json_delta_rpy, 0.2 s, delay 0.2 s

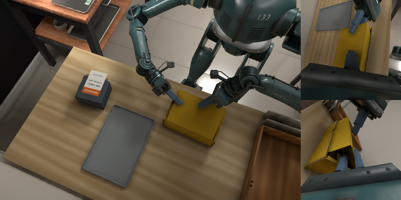R 489 -67 100, 27 95 -13, 30 5 95, 20. L 467 18 133, 44 -46 -77, -89 -8 -46, 0. Base. Camera 881 61 1014, -34 -23 -91, -52 85 -2

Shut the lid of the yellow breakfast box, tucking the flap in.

{"right": {"position": {"x": -6.1, "y": -30.6, "z": 10.2}}}
